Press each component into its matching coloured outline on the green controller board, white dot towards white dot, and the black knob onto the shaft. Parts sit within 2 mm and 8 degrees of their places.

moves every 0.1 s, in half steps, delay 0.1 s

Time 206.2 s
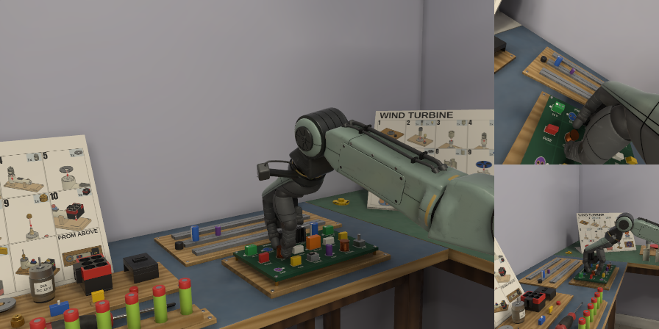C510 R518575452498600501467498594013t519533648i521579649m508552583r487549575e583536356

hold
Rr500500501
R500496500m500500501
R500488500
R496474504
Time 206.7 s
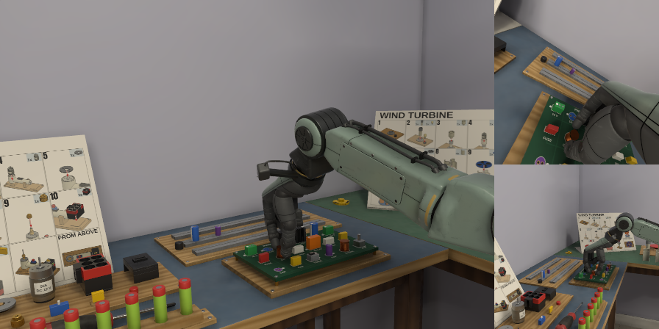C510 R518575452498600501467498594012t519534649i521578650m508552589r487549579e583536356

R490460507
R471454520500498500500t500498500i499502500
R446456539502496500500
R427466554502494500500t501499500
R418482561502494500500
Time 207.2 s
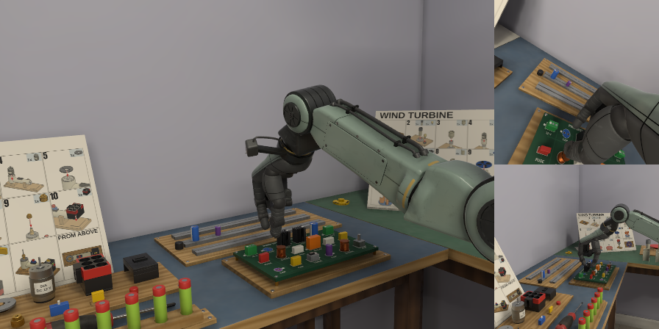C510 R511564457497600502466497594014t519533649i520579650m508552589r487549579e577535364

R416494563502494500500
R414502563504494500500
R414508563504494502500
R416516561504492502500
R422520557504494502500
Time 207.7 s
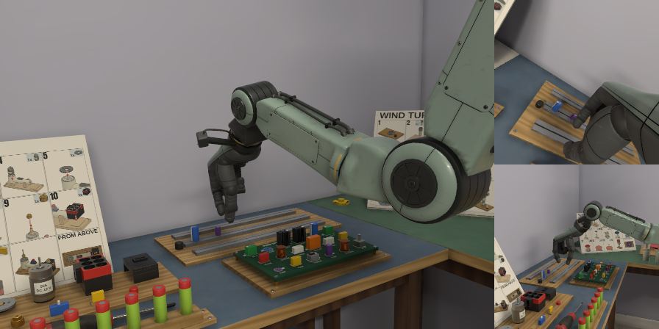C510 R488563474498600504460496592014t520532649i520580651m508552589r487549579e560527383

R433522548504496502500
R452520535
R473520520502498502500
R488516507
R498508502
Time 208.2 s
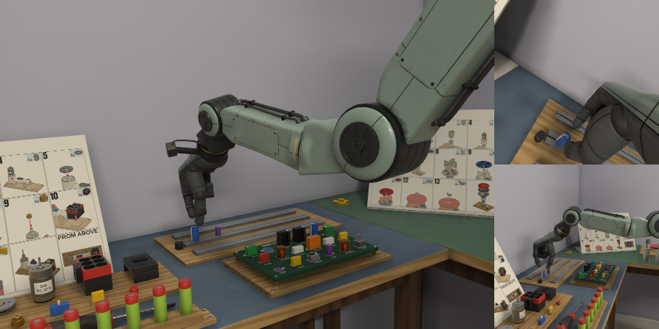C510 R472568486498600505456495590014t520532649i520580651m508552589r487549579e548518394

hold
hold
R500502500
R500508500
R500520500
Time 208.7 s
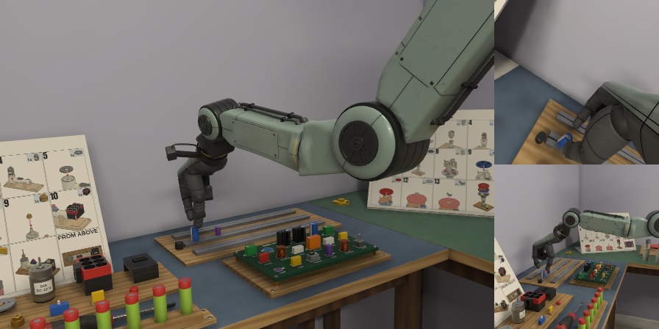C510 R472569486497600505456494590014t520532649i520580651m508552589r487549579e548518394

R500526500500500502500t500504500i501495500
R500522500t500506500i501493500
R500512500i501493500
Rt500505500i501493500
Rt500505500i501493500
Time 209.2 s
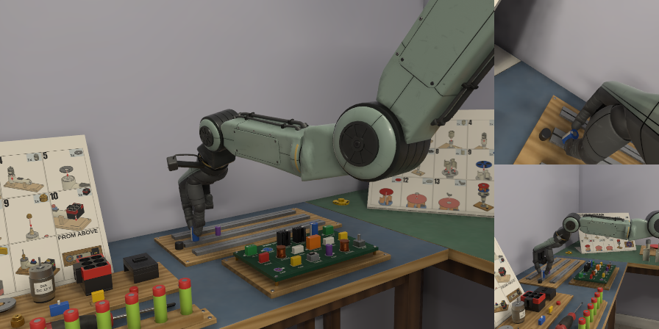C510 R472574486496600505456494590007t520537649i521574651m508552589r487549579e549518394

Rt500503499i500496498
R500498500t501507497i501492496m500500497r500500498
R500490500t501512496i502488495m500500496r500500496
R506478496t501513496i502488496m500500496
R521466487m500500496r500500497
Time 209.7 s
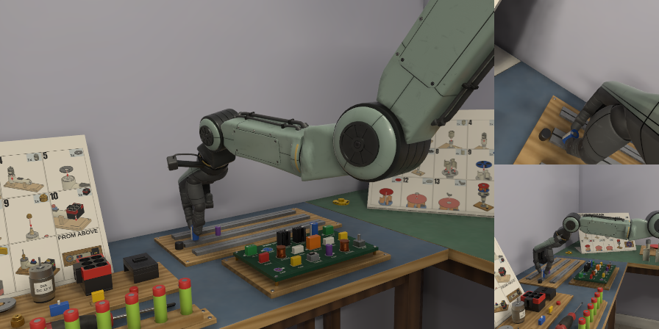C510 R472573486496600505456493590004t519538648i522570650m508552587r487549577e549518394

R542464474500502500500m500500496r500500497
R564472462500504500500t502512497m500500496r500500497
R579482451500506500500m500500496r500501497
R587490445500506498500m500500496r500501497
R589498445498506498500
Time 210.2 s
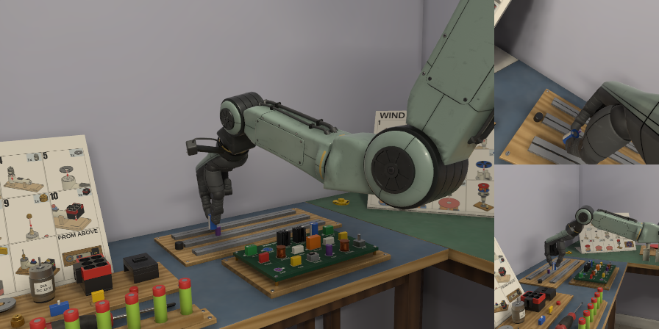C510 R485566478496600506459493591003t519539648i522570650m508553581r487549572e559526384

R589504445498506500500m500501497r500501497
R583508449
R573512456498504498500
R552516469t503512497m500501499r500501499
R529520482
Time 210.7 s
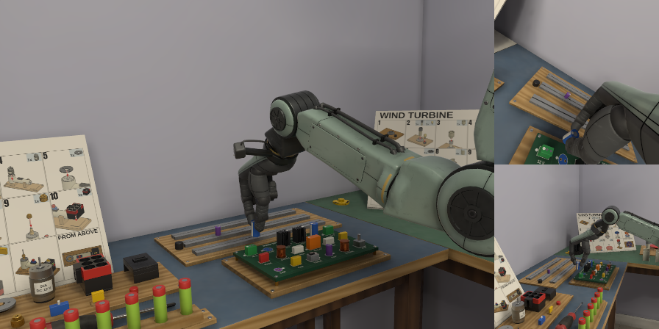C510 R508566464496600506463493593004t519539648i522570650m508554576r487551568e575534367

R512516493
R504508498
hold
R500500500
hold
R500500502498502498500
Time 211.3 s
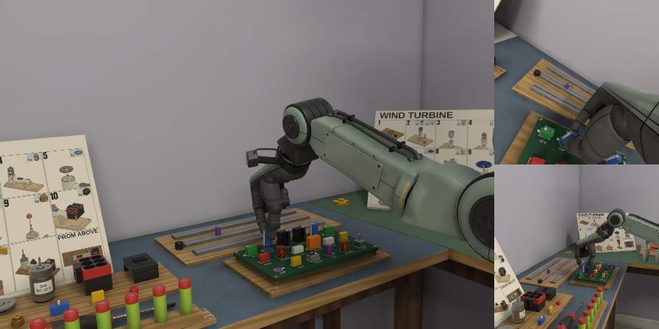C510 R512569462497600506464493593004t520539648i522570650m508555576r487551568e578535364

R498502504494502496500
R498504504492502496500
R500504502
R500504500
R500506500
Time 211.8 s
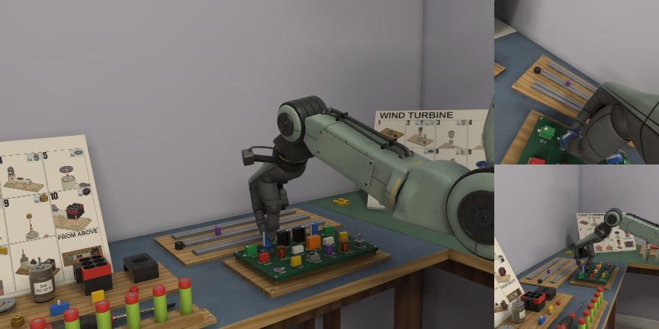C510 R512570462499600502465498594004t520539648i522570650m508555576r487551568e576535367

R500506500
R500506500
R500506500
hold
hold
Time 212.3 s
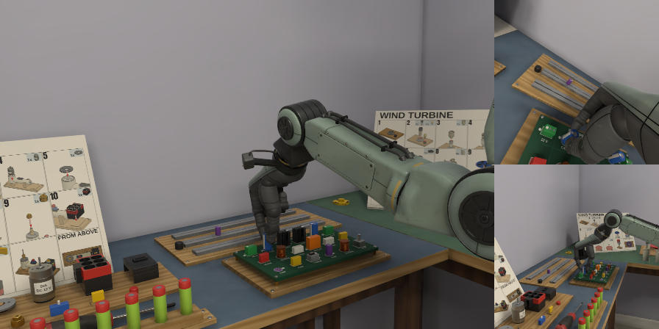C510 R512572462499600502465498594004t520539648i522570650m508555576r487551568e576535366

hold
Rt504523492i504479492m500499501r500500501
R500502500t506537484i507466484m500499502
R500508500t506542479i507461479m500500501
R500514500t507542479i508460478r500500499
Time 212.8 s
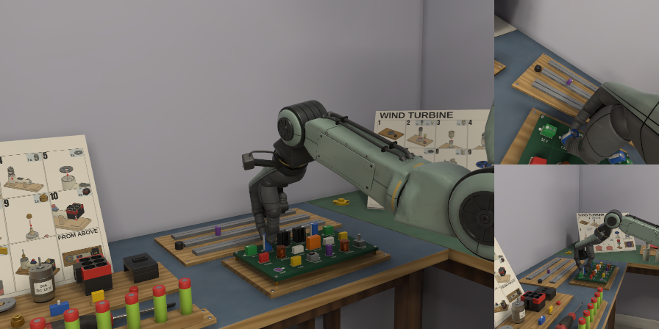C510 R512572462499600502465498594002t520540648i522570650m508554577r487551569e576535366

R500520500i508461479m500500499
R500528500m500500499
R502534500t506541481i509459478
R502536500
R500536500
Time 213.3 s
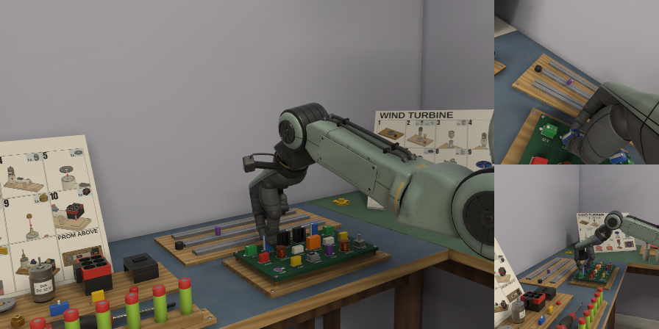C510 R512573462498600503465497594002t519540648i522569649m508554576r487551568e576535366

R500534500
R502524500
R502514500
R500506500
R500500500
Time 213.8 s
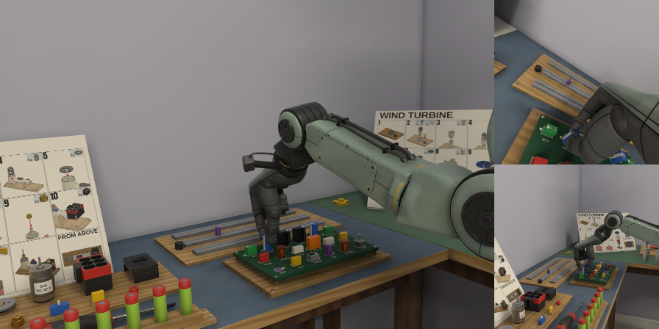C510 R512572462499600502465497594002t519540648i522569650m508554576r487551568e576535366

R502498500
hold
hold
Rt503522492i504478491
R500500500t500499500i500499500
Ri500501500
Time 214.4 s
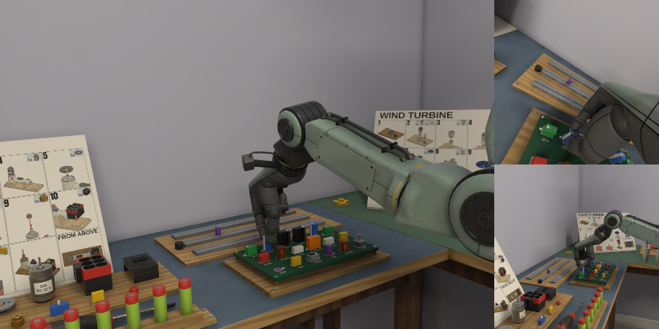C510 R512572462499600502465498594003t519540648i521570650m508554576r487551568e576535366

R500500500
Rt500501500i500500499
Rt500500499i500501500
Rt500496500i499504500m500500501r500500501
Rt501495500i499507500m500501504r500498506
Rt501497500m500498508r500499506
